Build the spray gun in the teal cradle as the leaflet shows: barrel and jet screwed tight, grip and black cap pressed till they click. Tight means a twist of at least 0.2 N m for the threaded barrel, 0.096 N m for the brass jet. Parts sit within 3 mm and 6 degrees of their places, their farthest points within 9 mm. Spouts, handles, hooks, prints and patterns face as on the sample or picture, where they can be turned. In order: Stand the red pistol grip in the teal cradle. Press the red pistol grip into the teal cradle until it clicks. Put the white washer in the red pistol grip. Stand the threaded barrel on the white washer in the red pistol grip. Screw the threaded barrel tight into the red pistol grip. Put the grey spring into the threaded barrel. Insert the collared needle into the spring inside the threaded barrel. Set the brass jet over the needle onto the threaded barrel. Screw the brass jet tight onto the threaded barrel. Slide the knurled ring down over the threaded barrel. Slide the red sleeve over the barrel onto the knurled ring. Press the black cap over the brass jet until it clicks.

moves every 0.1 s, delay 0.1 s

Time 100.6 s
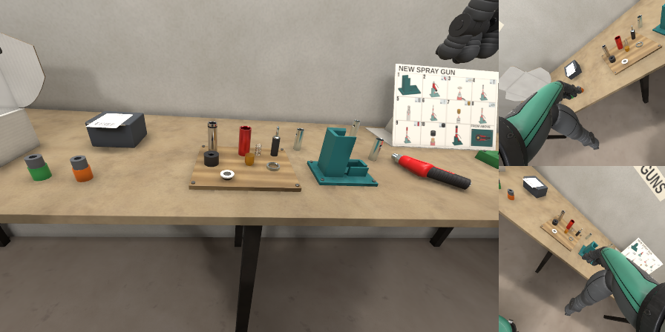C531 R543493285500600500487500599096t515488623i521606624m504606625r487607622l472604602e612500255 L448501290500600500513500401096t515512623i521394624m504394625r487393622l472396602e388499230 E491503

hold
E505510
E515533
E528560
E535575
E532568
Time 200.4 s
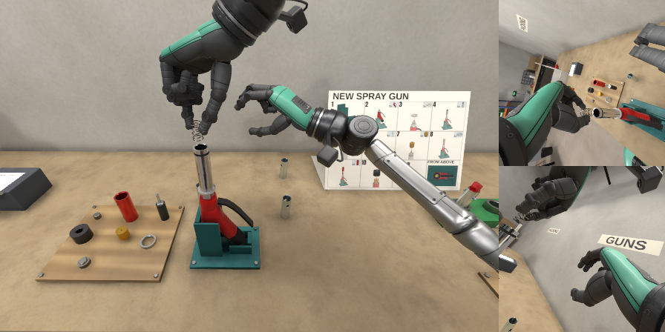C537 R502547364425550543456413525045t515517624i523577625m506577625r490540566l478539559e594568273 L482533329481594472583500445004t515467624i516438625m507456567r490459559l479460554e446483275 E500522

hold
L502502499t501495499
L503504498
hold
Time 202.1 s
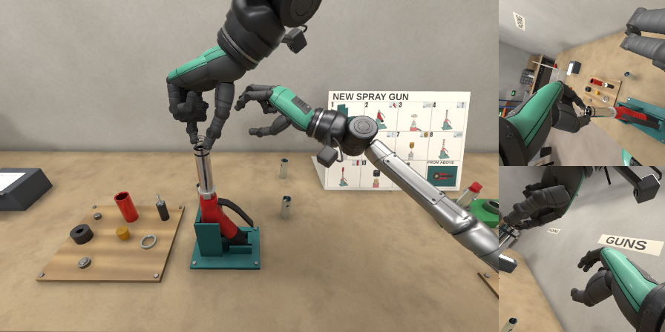C537 R502547364425550543457413525045t515517624i523577625m506577625r490540566l478539559e594568273 L483540328481594472583500445004t516467625i516438625m507456567r490459559l479460554e445485277 E500522

Lt500502500i500499500
Lt500502500i500498500
Lt500502500i500497500
Lt500506500i500494500m500500501r500500501l500500501
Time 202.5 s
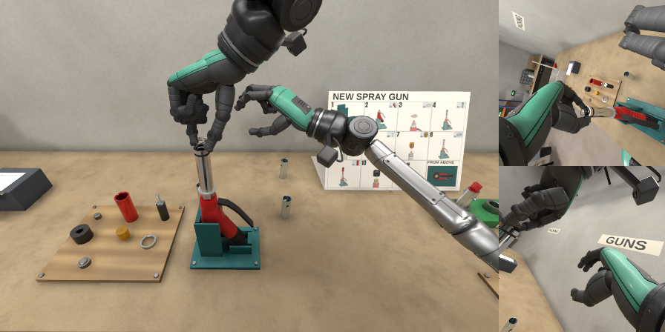C537 R501547364425550543457413525045t515517624i523577625m506577625r490540566l478539559e594568273 L483540328481594472583500445007t516469625i516437625m507456567r490459559l479460554e445485277 E500522

Lm500500502r500500502l500500502
Ll500500503
Li499500500m500500502r500500502l500500503
Lm500500502r499500502
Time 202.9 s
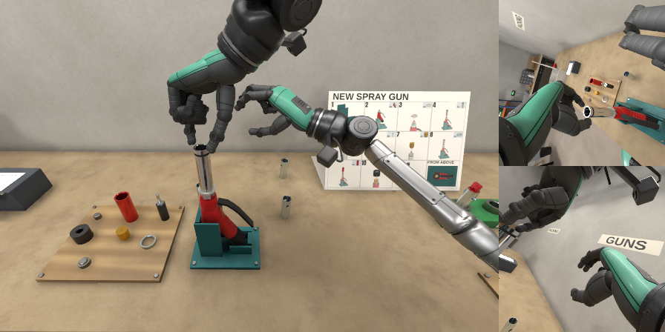C537 R501547364425550543457413525045t515517624i523577625m506577625r490540566l478539559e594568273 L483540328481594472583500445015t516474625i515431625m507456569r491459561l478460557e445485277 E500522

Lm500500502l500500502
Lm500500502r500500502
Lm500500502r500500502
Lm500500502r500500502
L500499500m500500502l501501501
L500496500m500500502r500501501
L500493499r500501501
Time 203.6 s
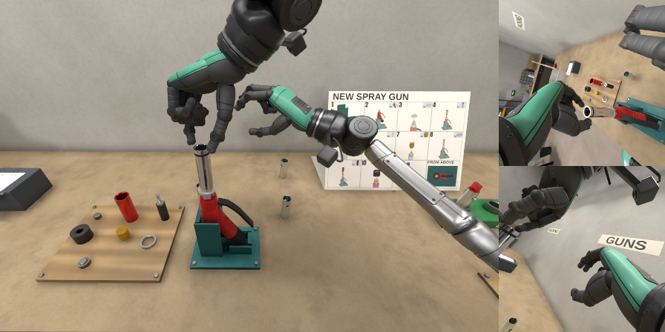C537 R501547364425550543457413525045t515517624i523577625m506577625r490540566l478539559e594568273 L483540328481594472583500445015t515474625i515432626m507457573r490459565l478460559e446485277 E500522

L500494499r500501501
Lm499500501
L500499500
hold
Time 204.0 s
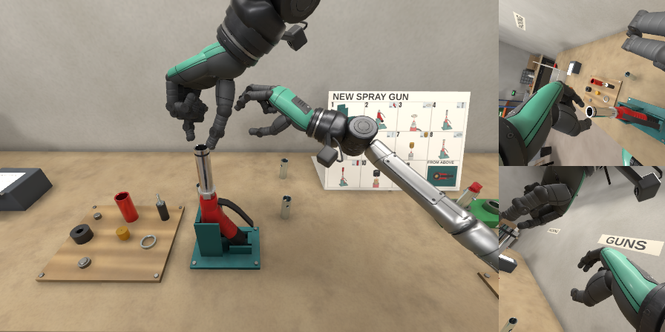C537 R501547364425550543457413525045t515517624i523577625m506577625r490540566l478539559e594568273 L483538328481594472583500445015t515474625i515432626m506457574r490460566l479461560e446484277 E500522

hold
Lt500504500i500494501
Lt499515502i499482502
Lt500528501i500470500
Lt500532498i501470497
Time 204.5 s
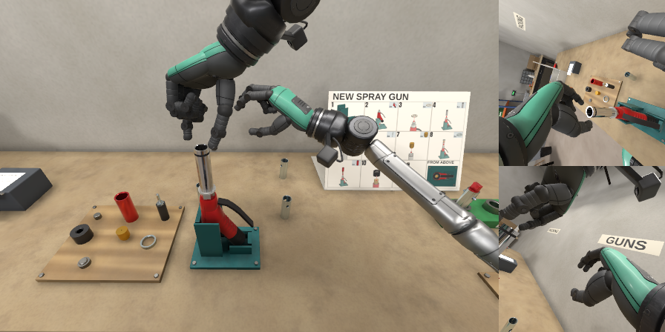C537 R501547364425550543457413525045t515517624i523577625m506577625r490540566l478539559e594568273 L483538328481594472583500445038t515488627i514414628m506457574r490460566l479461560e446484277 E500522

Lt500524496i501480496
hold
hold
hold
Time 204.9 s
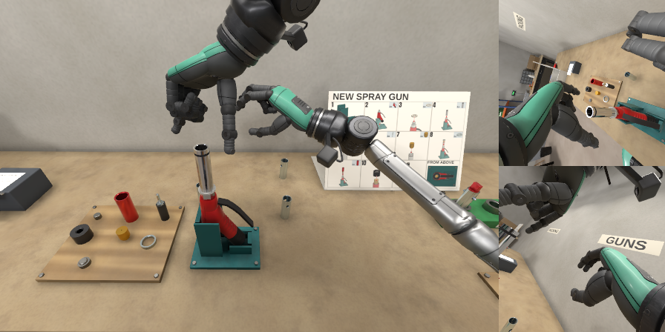C537 R501547364425550543457413525045t515517624i523577625m506577625r490540566l478539559e594568273 L483538328481594472583500445071t515512623i515395624m506457574r490460566l479461560e446484277 E500522

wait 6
L496491501501500500500t500491502i500509502
L491485504t500486502i500514502
L477488511503501498500t501485500i500516498e484495494
L465500518504502496500t500488495i500512493e472497494
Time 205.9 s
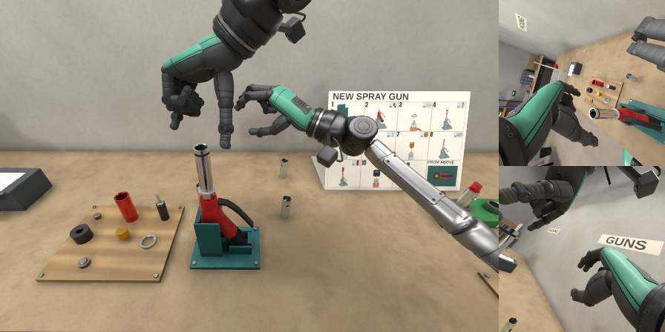C537 R501547364425550543457413525045t515517624i523577625m506577625r490540566l478539559e594568273 L481535330481594473583501445056t515502625i515406626m506457574r490460566l479461560e442483275 E500522

L462518520505503495500t500490489i500511486
L466532517506503496500t501489484i501511485
L470542514507503496500t501490486i501510489
L472543513507503495500t501488491i501510495
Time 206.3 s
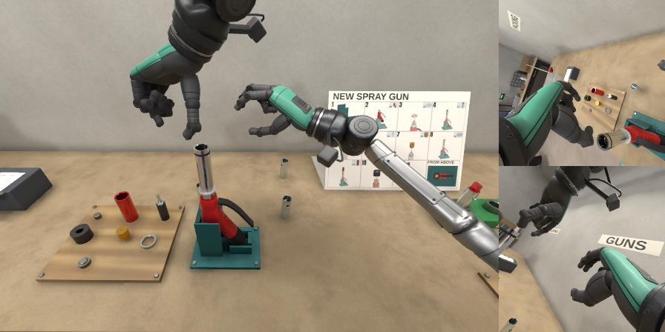C537 R501547364425550543457413525045t515517624i523577625m506577625r490540566l478539559e594568273 L465546338487598482581500441030t516486610i516424609m506457574r490460566l479461560e429486275 E500522

L473544513507503495500t501489497i501509499e466521503
L473544513508503495500t500495499i500505500e465525503
L472545513508503495500i501504500e464530503
L473544513507503495500i500502500e465534502
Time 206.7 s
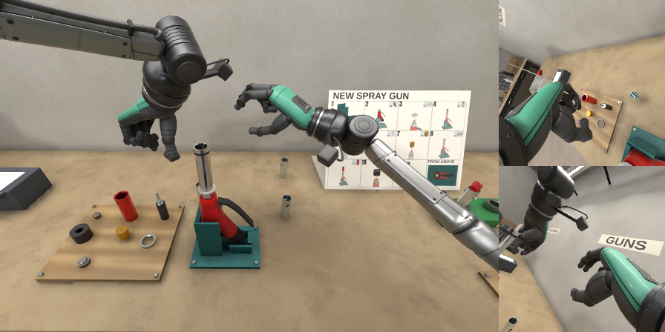C537 R501546364425550543456413525045t515517624i523577625m506577625r490540566l478539559e594568273 L456562344493599491578500438018t517477606i517431608m506457574r490460566l479461560e414496276 E500522

L476545510506502495500t500499500e471535502
L482543508505502496500t501496500i500501500
L489534505504501498500
L496524502t500499500i500503499e494516503
